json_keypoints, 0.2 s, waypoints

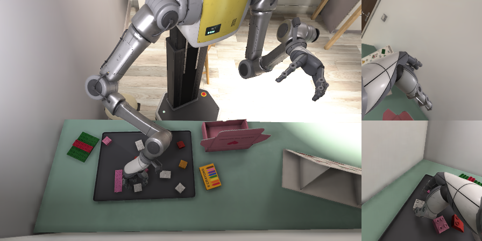R 487 -583 52, 43 -15 -89, -32 -95 1, 25, tips 14 23 134, 16 80 136, 7 47 80, -11 43 71. L 525 15 440, 47 -86 -20, -88 -46 -10, 104, tips 9 10 133, 25 -112 135, 6 -113 135, -11 -113 131. Base. Camera 677 -520 943, -38 25 -89, 47 88 5
{"right": {"points": [435.5, -564.5, 159.0, 493.8, -561.5, 51.8, 479.7, -603.8, 52.2], "thumb": [14.0, 22.6, 134.2], "index": [16.3, 79.6, 135.6], "middle": [6.8, 47.2, 80.4], "ring": [-11.0, 42.9, 71.4]}, "left": {"points": [468.9, 118.5, 464.4, 470.2, -13.2, 434.4, 579.6, 43.4, 446.3], "thumb": [8.8, 9.9, 133.1], "index": [24.9, -112.5, 134.8], "middle": [6.5, -112.5, 135.3], "ring": [-11.4, -113.3, 131.3]}, "base": [0.0, 0.0, 0.000]}

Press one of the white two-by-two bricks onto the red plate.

{"right": {"points": [434.9, -566.7, 143.2, 491.8, -566.7, 36.0, 479.8, -602.1, 36.1], "thumb": [15.0, 27.6, 134.2], "index": [16.2, 73.6, 135.6], "middle": [6.8, 47.2, 80.8], "ring": [-11.1, 43.1, 71.3]}, "left": {"points": [468.5, 119.3, 464.2, 469.9, -12.4, 434.3, 579.2, 44.2, 446.2]}, "base": [0.5, 0.3, 0.000]}
